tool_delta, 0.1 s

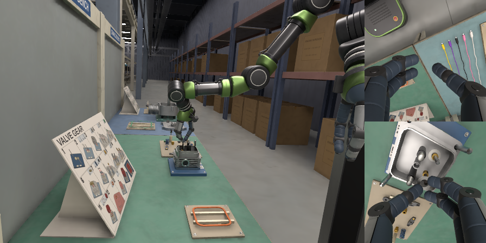R 25 296 1095, -4 100 6, -78 1 -63, 3, tips 0 -12 145, 12 12 147, -12 5 145. L 317 117 426, 0 100 0, -39 0 -92, 20, tips 0 19 145, 12 -18 146, -12 -18 147. Base. Camera 437, 1 19 98, 100 -6 0

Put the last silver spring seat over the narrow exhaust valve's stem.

R497501510500500501497t500505498i500494498m500500500 L499500500500500500499t500500500i500500500m500500500 B500500500
